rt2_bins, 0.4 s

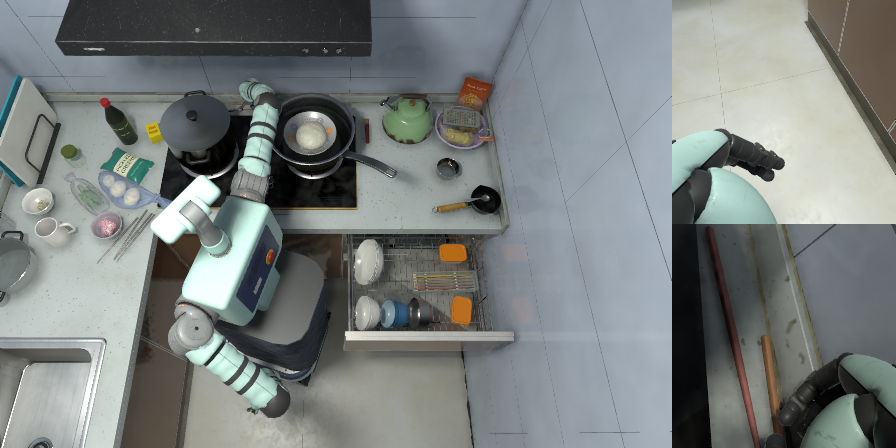R 333 -769 830, -16 -8 -98, 81 -58 -9, 3, tips 15 28 90, 15 51 92, 6 36 62. L -61 328 580, 61 -11 -78, 41 -80 43, 81, tips 13 10 103, 18 -89 104, 3 -89 105. Base. Camera -409 353 2390, 13 -40 -91, -95 -31 0

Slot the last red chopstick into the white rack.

0 130 129 125 136 111 71 245 128 128 128 128 128 128 128 128 128 128 128 128 128 128 128 0 128 128 128 128 128 128 128 128 128 128 128 128
